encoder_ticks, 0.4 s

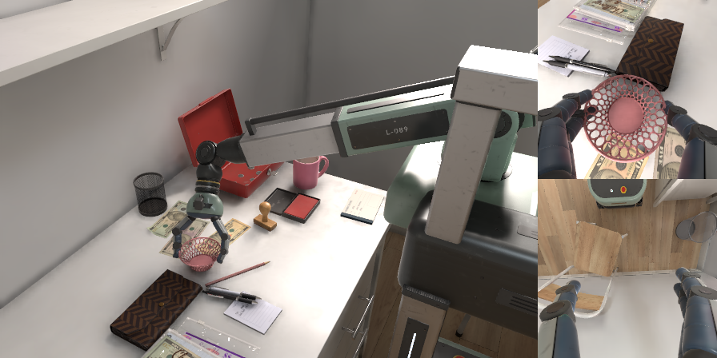R joints -22 102 217 0 -102 -68, 630 60 320, 0 0 -100, 0 100 0, 126, tips 0 -75 146, 12 74 147, -12 74 147. L joints 103 70 206 -42 -80 -161, -236 689 42, -63 -23 -74, -35 94 0, 89, tips 0 55 145, 12 -54 146, -12 -48 147. Torso joints 676. Camera -872 141 815, 72 40 -56, 49 -87 0
1802,3205,217,2048,891,1270,126,0,-75,146,12,74,147,-12,74,147,3219,2847,206,1565,1135,212,89,0,55,145,12,-54,146,-12,-48,147,676

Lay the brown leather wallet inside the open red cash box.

1802,3205,217,2048,891,1269,126,0,-75,146,12,74,147,-12,74,147,3210,2842,212,1566,1133,221,93,0,58,145,12,-57,146,-12,-51,147,676
